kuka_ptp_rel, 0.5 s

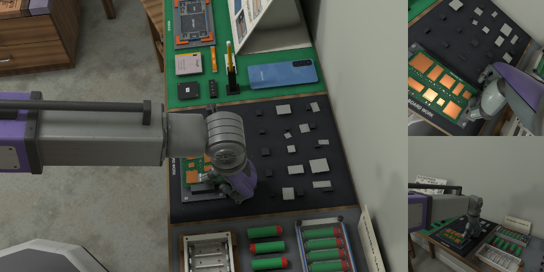R joints 12 76 169 7 -73 0, 655 -89 13, -52 23 -82, 82 -14 -56, 22, tips 17 19 106, 17 76 105, 6 36 87, -8 31 78, -18 32 70. Torso joints 698. Base. Camera 553 -608 908, 10 58 -81, 95 -30 -10

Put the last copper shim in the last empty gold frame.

PTP_REL {A1 -0.07, A2 0.41, A3 20.0, A4 -0.02, A5 -0.40, A6 0.12}
GRIP(23.4)
